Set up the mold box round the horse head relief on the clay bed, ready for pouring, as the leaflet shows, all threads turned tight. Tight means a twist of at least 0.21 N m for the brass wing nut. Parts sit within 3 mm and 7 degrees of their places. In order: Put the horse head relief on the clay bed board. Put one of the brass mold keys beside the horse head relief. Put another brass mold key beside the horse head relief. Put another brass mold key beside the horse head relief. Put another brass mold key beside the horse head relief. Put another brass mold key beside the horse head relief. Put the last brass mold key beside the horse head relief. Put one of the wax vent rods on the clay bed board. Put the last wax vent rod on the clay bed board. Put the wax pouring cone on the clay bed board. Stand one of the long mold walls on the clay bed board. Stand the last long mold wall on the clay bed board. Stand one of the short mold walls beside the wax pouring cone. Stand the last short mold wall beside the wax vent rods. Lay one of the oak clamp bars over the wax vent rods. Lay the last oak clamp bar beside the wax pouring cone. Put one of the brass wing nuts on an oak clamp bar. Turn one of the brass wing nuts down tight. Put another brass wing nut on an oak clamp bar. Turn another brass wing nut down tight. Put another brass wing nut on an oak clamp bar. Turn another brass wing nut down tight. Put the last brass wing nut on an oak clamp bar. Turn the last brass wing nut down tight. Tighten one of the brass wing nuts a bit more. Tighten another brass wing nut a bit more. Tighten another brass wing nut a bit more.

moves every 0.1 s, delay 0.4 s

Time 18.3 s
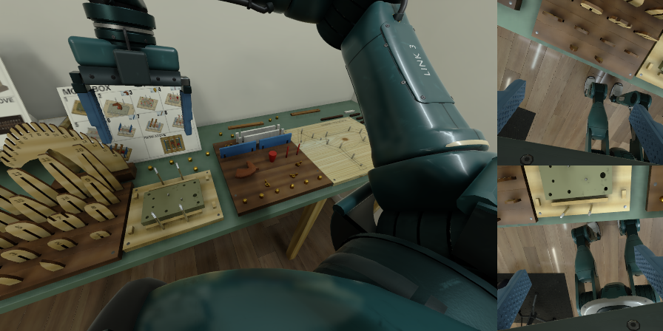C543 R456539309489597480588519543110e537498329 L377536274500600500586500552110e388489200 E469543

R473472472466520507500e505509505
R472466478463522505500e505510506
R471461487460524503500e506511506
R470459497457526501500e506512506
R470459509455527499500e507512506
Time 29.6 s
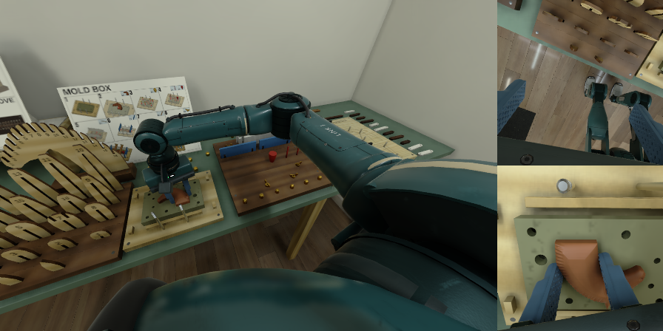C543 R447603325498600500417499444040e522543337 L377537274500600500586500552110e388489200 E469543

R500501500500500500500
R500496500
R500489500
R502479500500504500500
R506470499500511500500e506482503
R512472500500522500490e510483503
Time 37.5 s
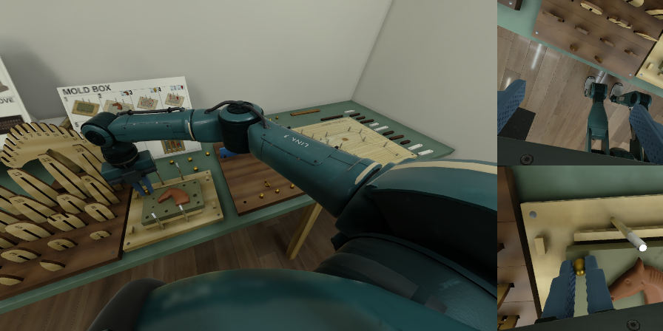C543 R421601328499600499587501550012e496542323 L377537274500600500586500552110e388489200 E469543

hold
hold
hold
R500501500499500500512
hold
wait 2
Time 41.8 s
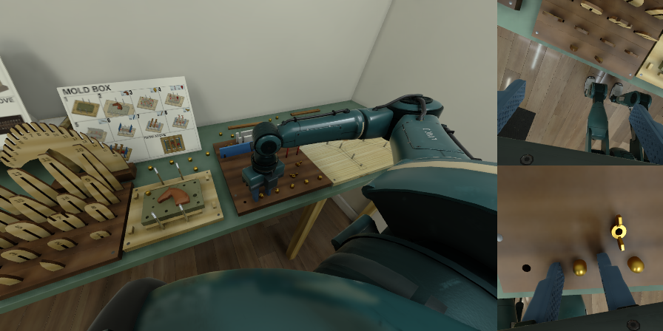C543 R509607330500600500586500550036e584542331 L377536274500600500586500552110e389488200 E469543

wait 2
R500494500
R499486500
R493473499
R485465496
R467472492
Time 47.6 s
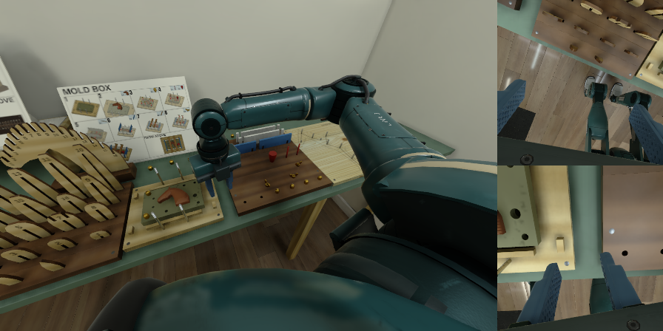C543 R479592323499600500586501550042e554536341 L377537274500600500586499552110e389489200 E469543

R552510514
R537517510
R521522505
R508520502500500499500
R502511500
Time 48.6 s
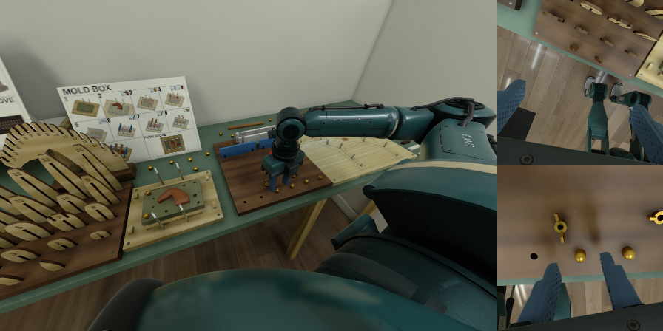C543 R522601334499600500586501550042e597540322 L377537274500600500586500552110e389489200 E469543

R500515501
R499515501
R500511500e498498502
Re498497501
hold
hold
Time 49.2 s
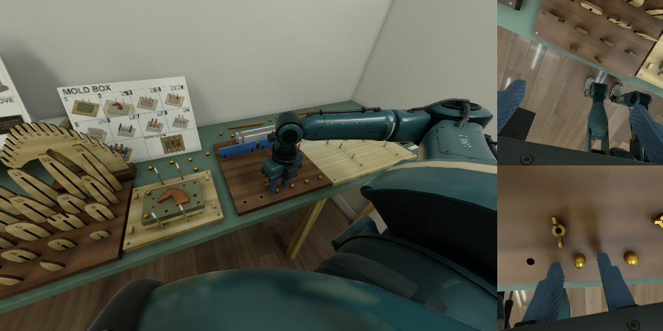C543 R522605335499600500586501550036e596541322 L377536274500600500586500552110e389488200 E469543

R500500500500500500464
hold
hold
hold
hold
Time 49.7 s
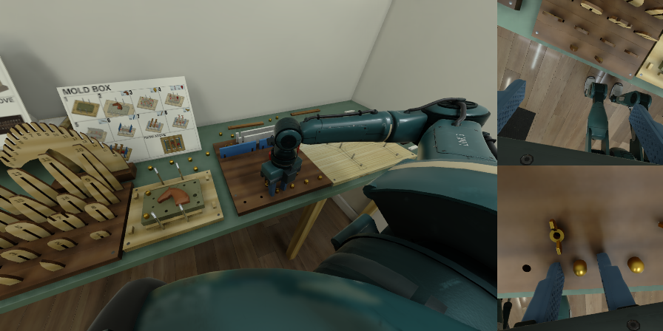C543 R522607335500600500586500550036e596541322 L377536274500600500586500552110e389488200 E469543

hold
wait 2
R500494500
R498486500
R493473499
R484465496
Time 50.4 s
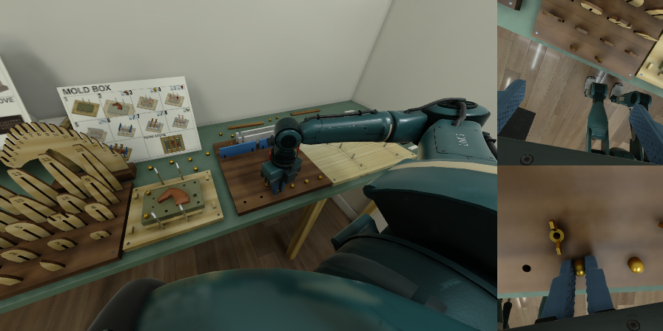C543 R522607335500600500586500550012e596541322 L377536274500600500586500552110e389488200 E469543

R466472492
R449486488
R440496485
R438499484e437497528
R439500484e437496521
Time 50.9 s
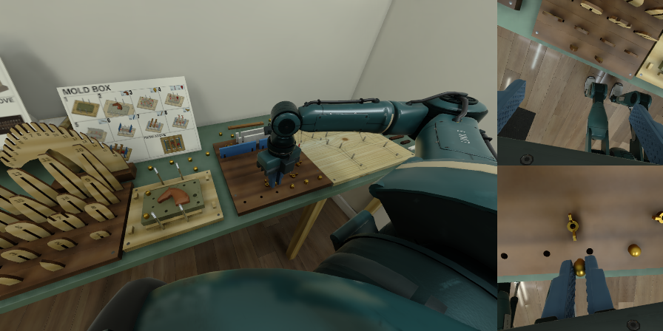C543 R517596334499600500586501550012e594539324 L377536274500600500586500552110e389488200 E469543

R439500485e436498515
R439501485500500501500e437500508 Le500504500
R439500485e438500503
R439500485e438499497
R438500485
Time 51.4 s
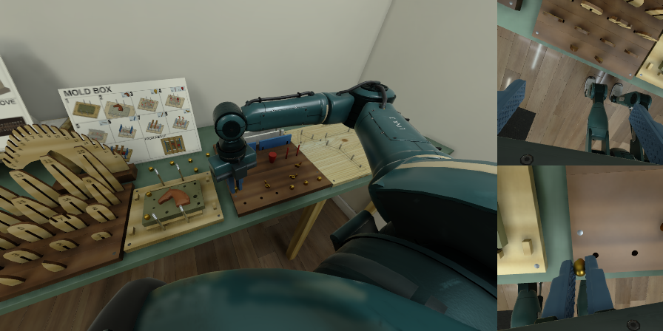C543 R486595325500600499586500550012e564538339 L377538274500600500585500552110e388489200 E469543

R440501486
R445502487
R461510491
R478517496
R492514500
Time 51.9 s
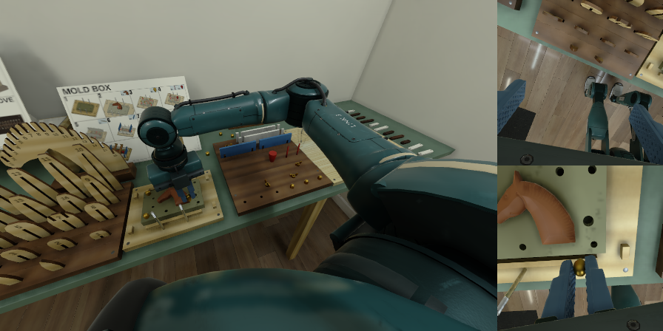C543 R454593317500600499586500550012e530537339 L377536274500600500586500552110e388489200 E469543

hold
hold
hold
hold
hold
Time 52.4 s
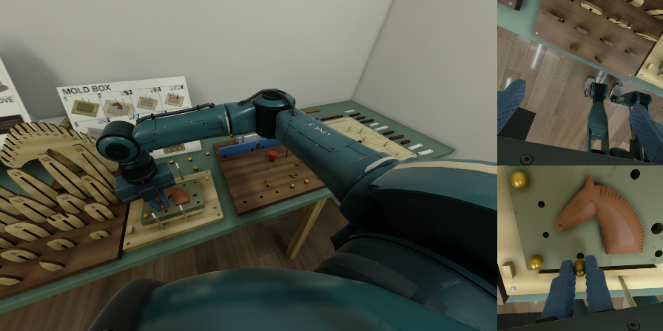C543 R440599313500600499586501550012e513540334 L377536274500600500586500552110e388489200 E469543

R500502501
R500505501
R500505501
R500504500
R500504500
R500505500
R500505500
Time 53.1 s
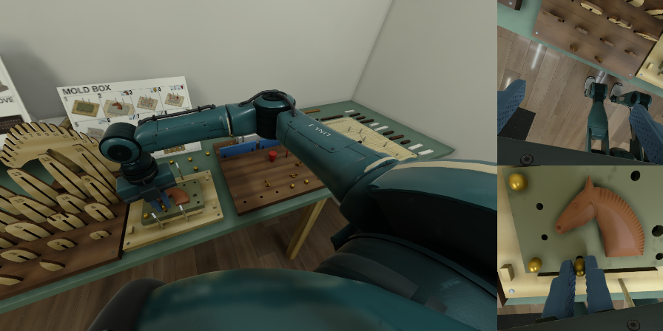C543 R440600314500600499586501550012e513541334 L377536274500600500586500552110e388489200 E469543

R500506500
R500505500
R500504500
hold
hold
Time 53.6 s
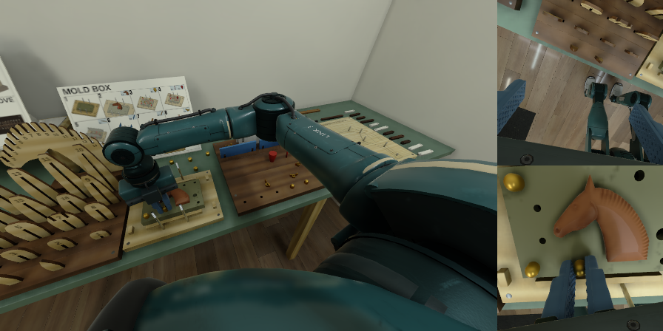C543 R440602314499600499586501550012e513542334 L377536274500600500586500552110e388489200 E469543

R500502500500500500512
hold
hold
hold
R500496500
R500489500e499492500
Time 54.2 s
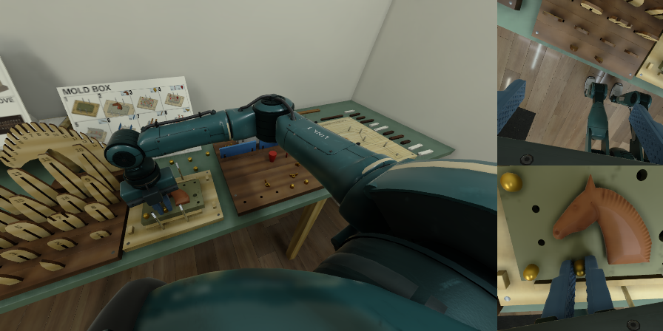C543 R440603314499600499586501550012e513543334 L377536274500600500586500552110e388489200 E469543

R505479501e505485503
R515470504
R531473508500500500518
R549484513
R560496516
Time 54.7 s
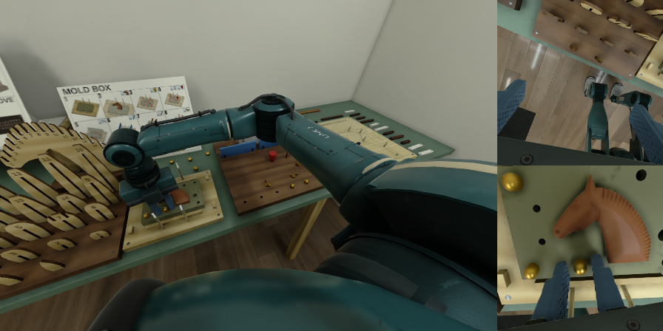C543 R440602314499600499586501550024e513542334 L377537274500600500586500552110e388489200 E469543

R563500517e565499511
R564501516e567499505
R564501516e567500499
R564501516e567501492
R563500517e566500486 Le501501500
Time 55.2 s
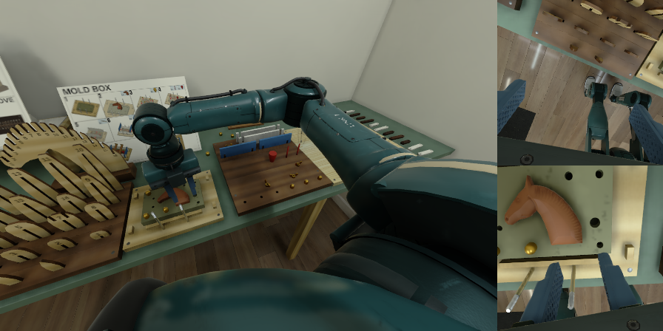C543 R458592319499600499586501550042e532536340 L377536274500600500586500552110e388489200 E469543

R563501517
R563499517
R564501516
R563500516
R559504515
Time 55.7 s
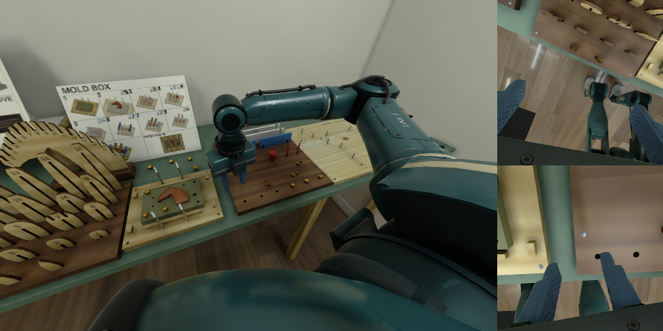C543 R492591328499600500586501550042e567536338 L377536274501600500586499552110e389488200 E469543

R552509514
R538516510
R521522505
R508520503500500499500
R502511501
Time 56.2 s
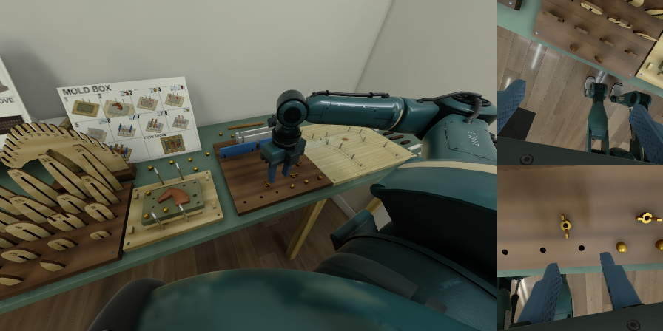C543 R524593337499600500586501550042e599538320 L377537274500600500586500552110e388489200 E469543

hold
hold
R500500500
R500504500500500500494
R500511501
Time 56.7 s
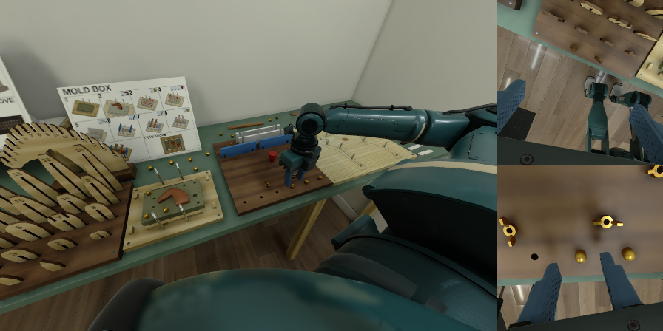C543 R535601340499600500586501550042e606540312 L377537274500600500586500552110e388489200 E469543

R500515501
R500515500
R500511499
R500505500
hold
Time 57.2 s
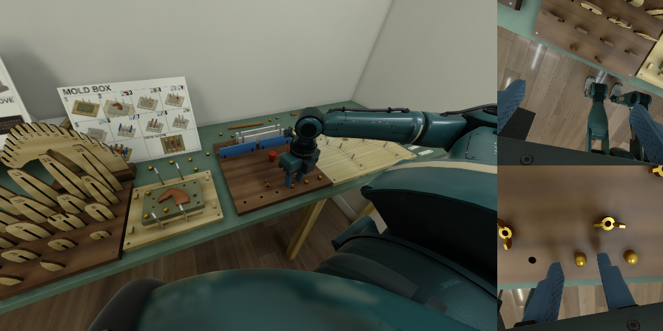C543 R535604340499600500586501550036e605540313 L377537274500600500586500552110e388489200 E469543

hold
R500500500500500500464
hold
hold
hold
hold
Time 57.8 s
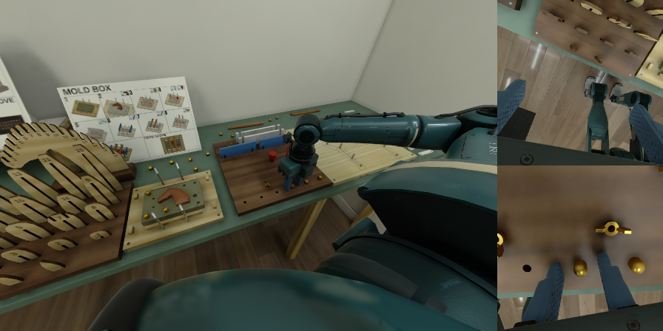C543 R535608340499600500586501550036e605541313 L377537274500600500586500552110e388489200 E469543

hold
hold
hold
R500494500
R498485500
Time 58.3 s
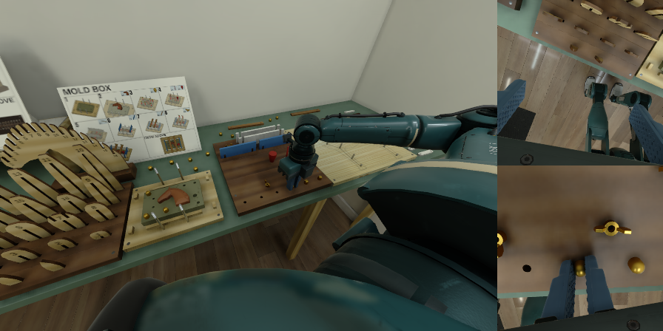C543 R535608340500600500586501550013e605541313 L377537274500600500586500552110e388489200 E469543

R492472500
R481465500
R462474500e472494529 Le500500500
R445488500e456494540
R435497500e445495543
R434500499
R434500499
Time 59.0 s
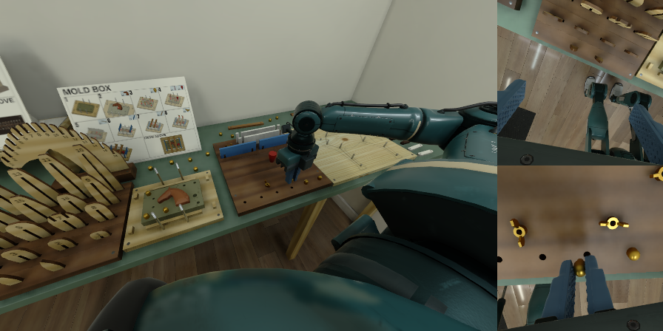C543 R531597340499600500586501550012e603540315 L377537274500600500586500552110e388489200 E469543

R434500499
R434500499
R435500499e437499512
R434500499e435497506
R434501500
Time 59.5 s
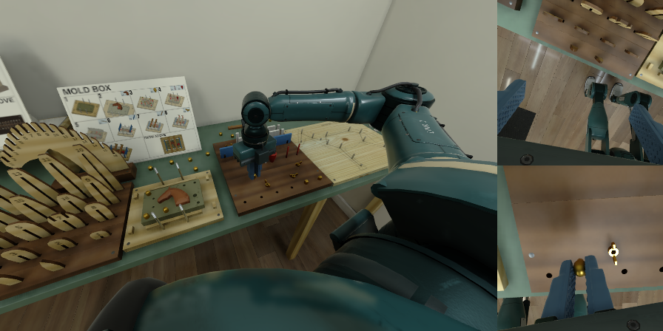C543 R500594339500600499586500550012e575538335 L377536274500600500586500552110e388489200 E469543

R435501500
R440501500
R457510500
R476517501
R491514502
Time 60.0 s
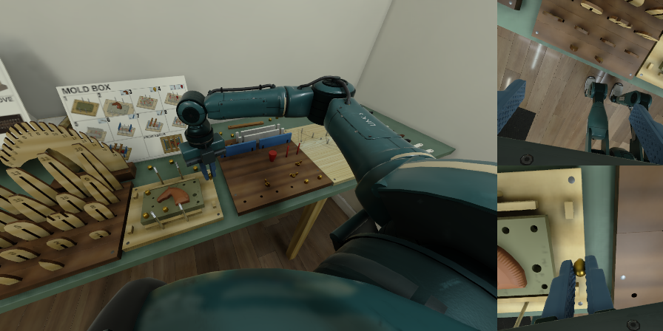C543 R468593338500600499586500550012e540537341 L377536274500600500586500552110e389489200 E469543

R497506501
hold
hold
R500502501
R500504501
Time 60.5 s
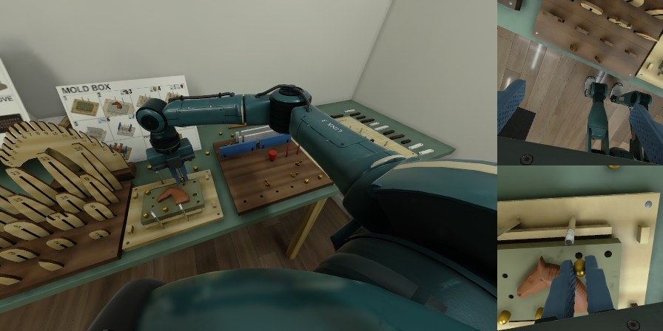C543 R446598338500600499586501550012e522540337 L377536274500600500586500552110e389488200 E469543

R499505501
R499504500
R500504500
R500504500
R500505500
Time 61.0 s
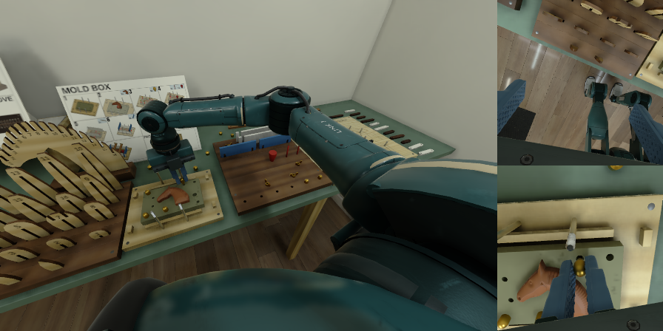C543 R445599338500600499586501550012e521540337 L377536274500600500586500552110e389488200 E469543

R500506500
R500506500
R500504500
hold
hold
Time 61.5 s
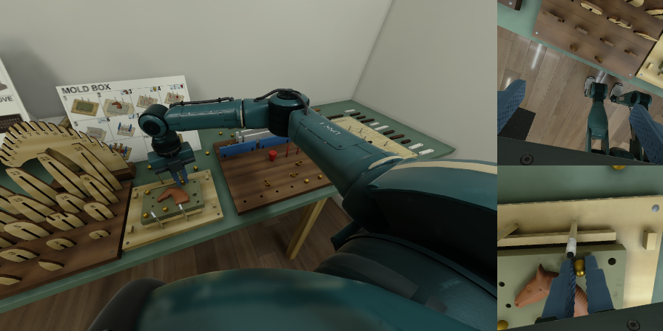C543 R445601338500600499586501550012e521541337 L377536274500600500586500552110e389488200 E469543

R500502500500500500512
hold
hold
hold
R500499500
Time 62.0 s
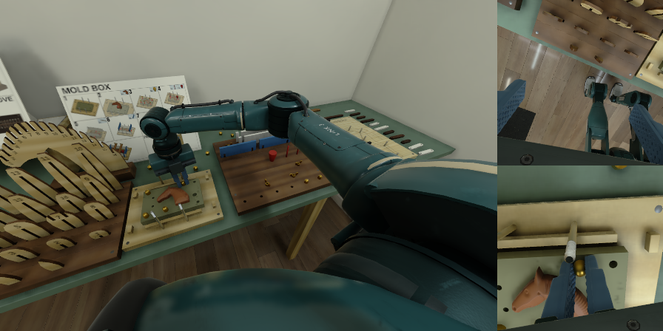C543 R445603338499600499586501550013e521542337 L377536274500600500586500552110e389488201 E469543

R500493500
R501485500
R508474500
R519470501500500500518
R537478503
R553491503e554494510
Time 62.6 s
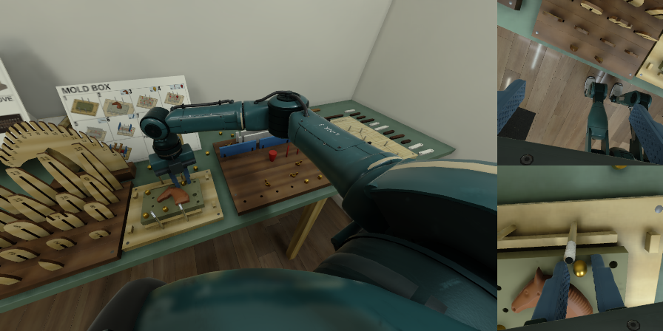C543 R445602338499600499586501550024e521542337 L377536274500600500586500552110e389488200 E469543

R560499504e560496507 Le500500500
R561500504e560498502
R561501503e559502497
R561500503e559500492
R562501503
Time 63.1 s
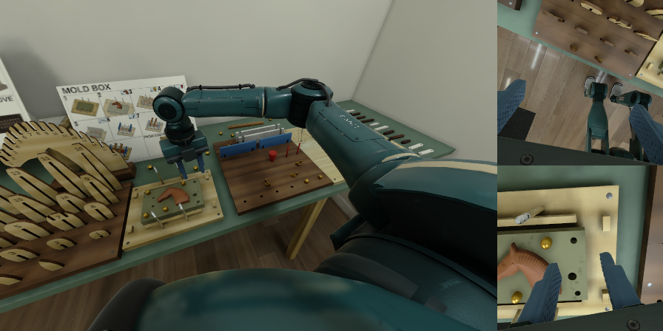C543 R459592339499600499586501551042e536538340 L377536274500600500586500552110e389489200 E469543

R561501503
R560500504
R560501504
R561501504
R560500503
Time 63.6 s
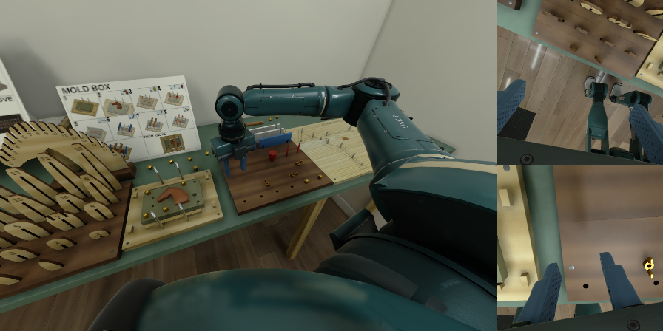C543 R488591341499600500586501550042e568537338 L377536274500600500586500552110e389489200 E469543

R561500503
R560501503
R552506503
R542513502
R526520502
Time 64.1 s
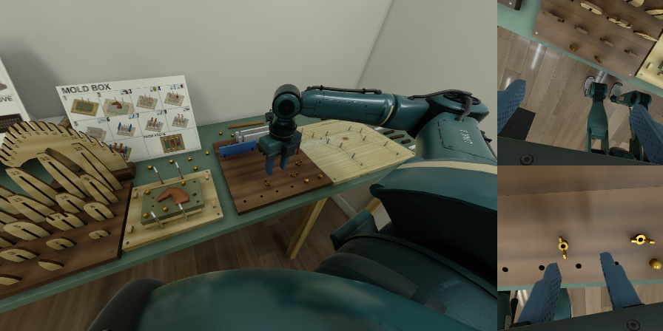C543 R523591343499600500586501551042e596538322 L377536274500600500586499552110e389488200 E469543

R512522501
R503515501
hold
R500500500500500500500
hold
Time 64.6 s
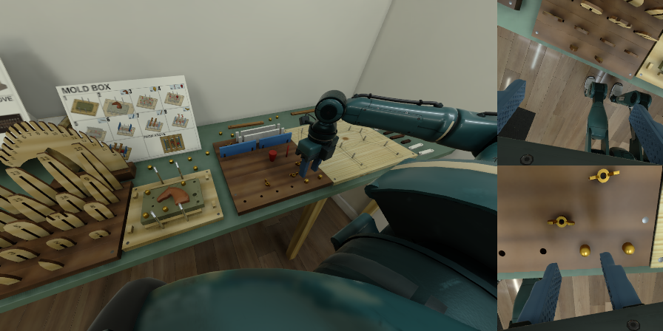C543 R547596345499600500586501550042e612539304 L377536274500600500586500552110e389488200 E469543

R499501500500500500494
R499507500
R500513500
R500515501
R500514500
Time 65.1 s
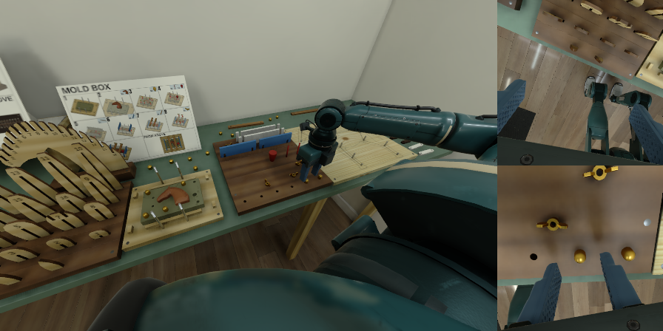C543 R548600345499600500586501551042e612539304 L377536274500600500586500552110e389488200 E469543

R500508500
hold
hold
R500500500499500500464
hold
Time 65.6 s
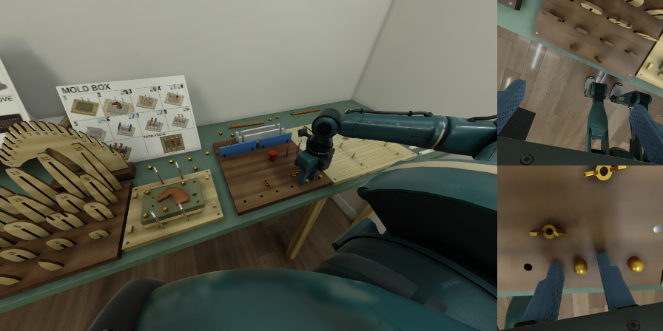C543 R548606345499600500586501550036e611539305 L377536274500600500586500552110e389488200 E469543

R500500500500500500500
hold
hold
hold
hold
hold
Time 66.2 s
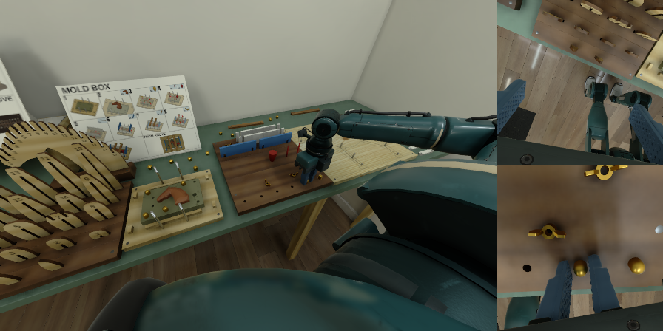C543 R548607345499600499586501551015e611539305 L377536274500600500586500552110e389488200 E469543

R500494500
R498486500
R488476500
R474472499
R456480499
R442493498e463498544 Le500500499
R435500498
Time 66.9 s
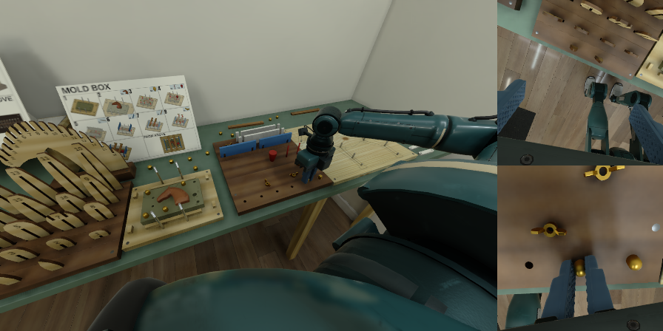C543 R548604345499600499586501550012e611539304 L377536274500600500586500552110e389488200 E469543

R434500499
R433501498
R433500498501500501500
R434500498e439499528
R435500498e438499521
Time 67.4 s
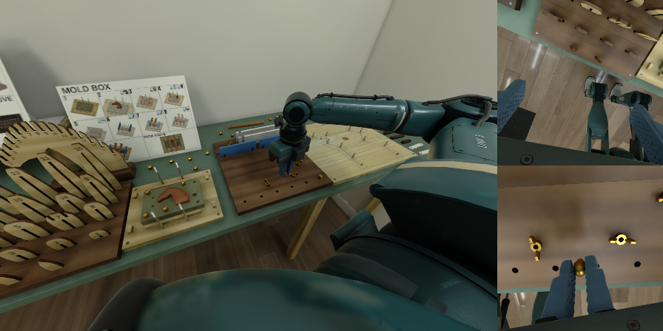C543 R524596344500600499586501551012e597538322 L377536274500600500586500552110e389488200 E469543

R433500498e436498515
R434500498
R434500498
R438501498
R451504498
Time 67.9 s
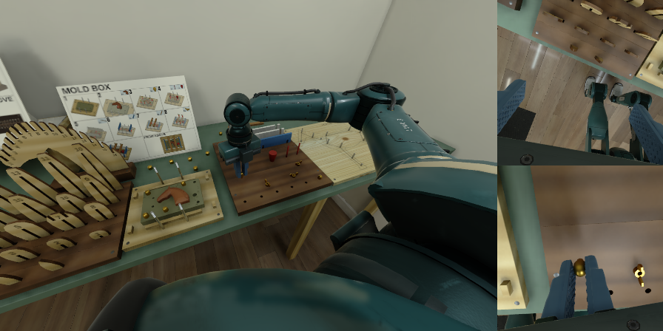C543 R489596343500600499586501550012e565539339 L377536274500600500586500552110e389488200 E469543

R467507499
R484505501
hold
hold
hold
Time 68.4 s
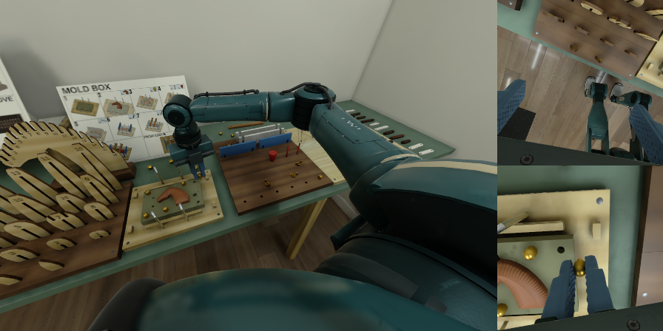C543 R459597341500600499586501551012e533540340 L377536274500600500586500552110e389488200 E469543

R501503500
R501505501
R501505501
R500504501
R500504500
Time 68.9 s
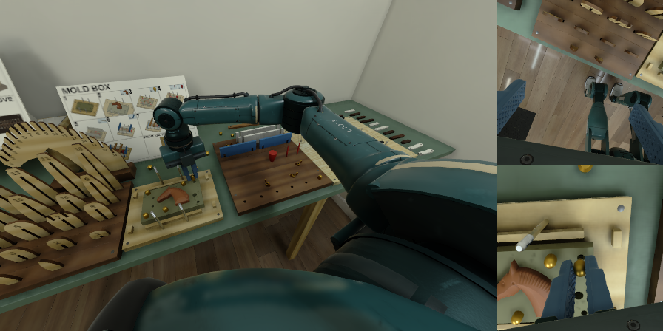C543 R453598341499600499586501550012e529541339 L377536274500600500586500552110e389488200 E469543

R500504499
R500506500
R500506500e500499500
R500505500
R500503500
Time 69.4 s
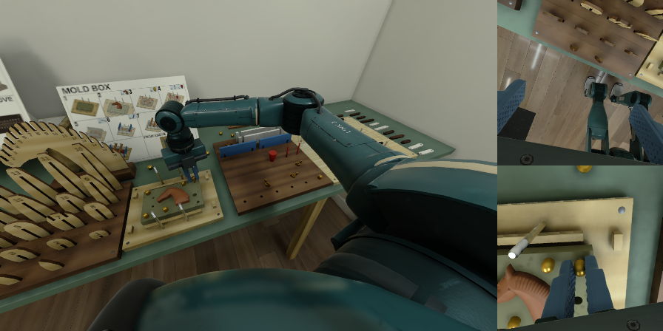C543 R453600341499600499586501551012e529542339 L377536274500600500586500552110e389488200 E469543

hold
R500503500
hold
hold
R500503500500500500512
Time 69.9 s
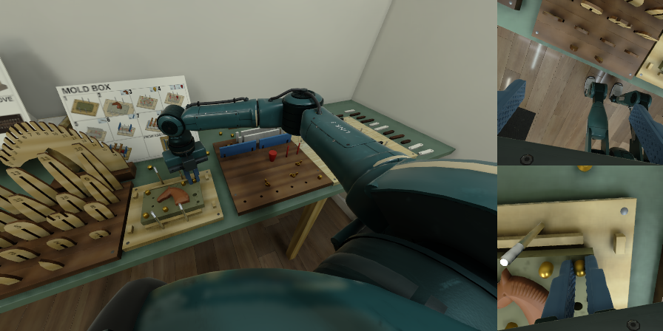C543 R453603341499600499586501550012e529542339 L377536274500600500586500552110e389488201 E469543

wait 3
R500497500
R500490500
R505479500
R514470501
R530472503500500500518
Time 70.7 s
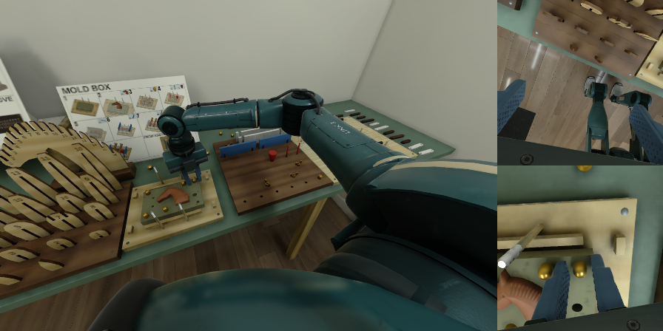C543 R453603341499600499586501550024e529542339 L377536274500600500586500552110e389488200 E469543

R548485504
R560496504e559497502
R563500504e562496497
R563500505
R563501505
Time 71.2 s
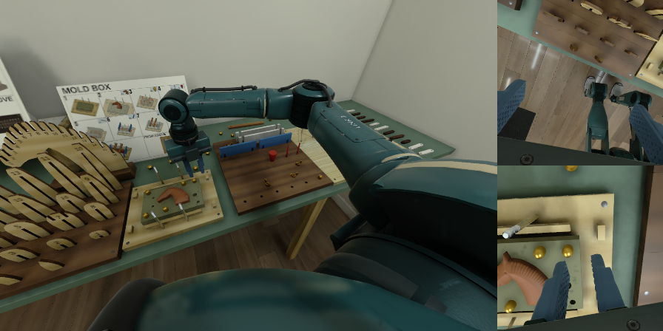C543 R457594342499600499586501551025e536538340 L377536274500600500586500552110e389488200 E469543

R563500504
R564500504
R564500504
R563501505
R562501505
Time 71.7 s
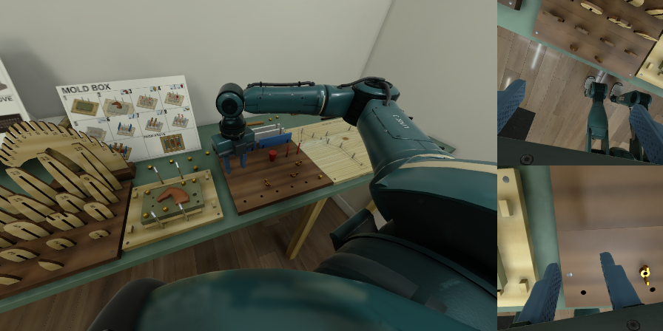C543 R488591344499600500586501551042e568537338 L377536274501600500586499552110e389488200 E469543

R562500505499500499500
R563500504
R563500504
R559503504
R551508504
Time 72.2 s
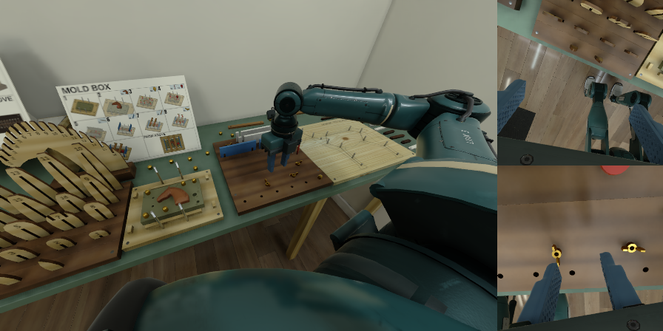C543 R525591347499600500586501551042e597538322 L377536274500600500586499552110e389488200 E469543

R538516503
R521522501
R508520500
R502510500
hold
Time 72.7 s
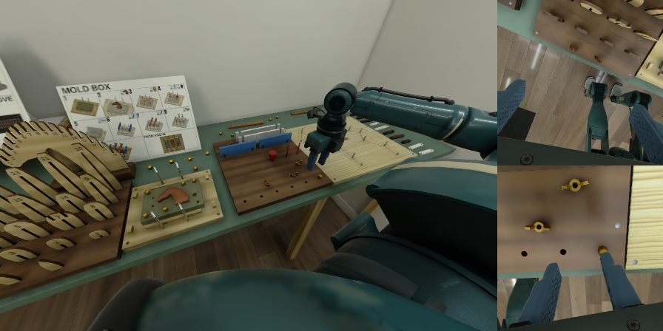C543 R553592349499600499586501551042e614538300 L377536274500600500586500552110e389488200 E469543

hold
hold
hold
hold
R499500501
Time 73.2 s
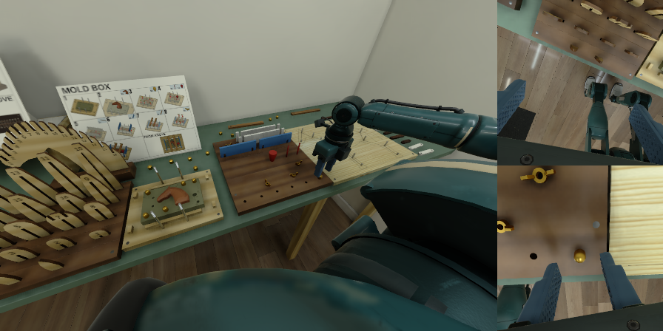C543 R561600350499600499586501551042e616538297 L377536274500600500586500552110e389488200 E469543

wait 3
R500507500500500500494
R500514500
R500516500
R500513500
R500508500
